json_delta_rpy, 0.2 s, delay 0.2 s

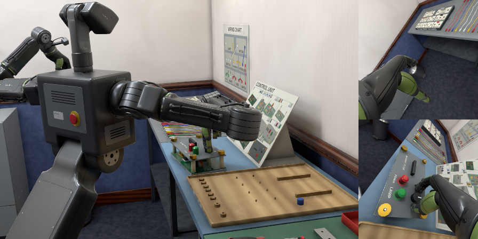R 397 -216 85, 1 -3 -100, 77 64 -1, 39, tips 15 19 125, 24 74 125, 7 74 125, -10 41 62, -22 40 57. L 299 501 321, 0 0 -100, -94 -35 1, 96, tips 15 12 123, 21 -106 124, 4 -106 125, -13 -107 122, -28 -104 102. Base. Camera -821 -1066 579, 75 61 -25, 62 -78 -5

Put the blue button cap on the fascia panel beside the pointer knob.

{"right": {"position": {"x": -2.9, "y": -11.0, "z": 23.5}, "rotation": {"roll": 0.2, "pitch": -0.1, "yaw": -0.5}, "grip": 0.38, "thumb": {"thumb_x": 0.0, "thumb_y": 1.4, "thumb_z": 0.0}, "index": {"index_x": 0.0, "index_y": -2.3, "index_z": 0.0}, "middle": {"middle_x": -0.1, "middle_y": -2.3, "middle_z": 0.0}, "ring": {"ring_x": 0.0, "ring_y": -0.6, "ring_z": 1.7}, "little": {"little_x": 0.7, "little_y": -0.5, "little_z": 1.3}}, "left": {"position": {"x": 0.3, "y": 0.1, "z": -0.1}}}
